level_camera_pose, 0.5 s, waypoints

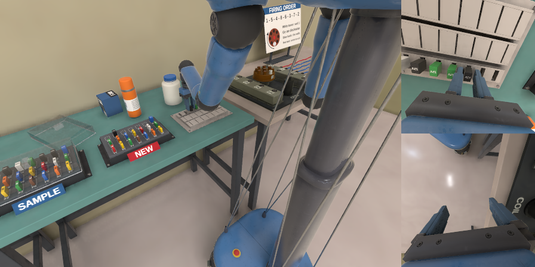R 636 567 1057, 0 100 0, -74 0 67, 94. L -93 571 1024, 0 100 0, -82 0 -57, 26. Base. Camera 614, -4 60 80, 100 6 0
R659642514500600500426500567094 L477643506500600500418500443026 B500500500

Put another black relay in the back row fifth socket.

L477644506499600500418500443000
